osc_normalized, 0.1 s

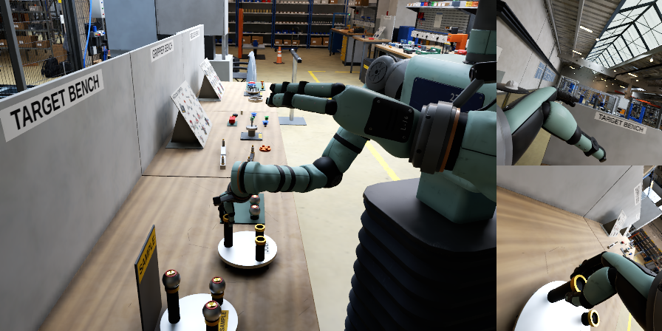R 452 -275 116, 1 -2 -100, 10 -100 2, 20, tips 11 20 105, 21 52 106, 5 54 105. L 484 243 568, 19 -96 -23, -92 -10 -37, 81, tips 13 10 103, 18 -89 104, 3 -89 105. Base. Camera 677 620 672, -28 -88 -39, -96 29 2

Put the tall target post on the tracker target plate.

[0.003, 0.001, 0.004, 0.000, 0.002, 0.293, 0.41, 0.000, 0.000, 0.000, 0.003, 0.008, 0.000, 0.000, 0.012, 0.002, -0.001, -0.004, 0.001, 0.000, 0.000, 0.000, -1.00, 0.000, 0.000, 0.000, 0.000, 0.000, 0.000, 0.000, 0.000, 0.000, 0.000, 0.000, 0.000]
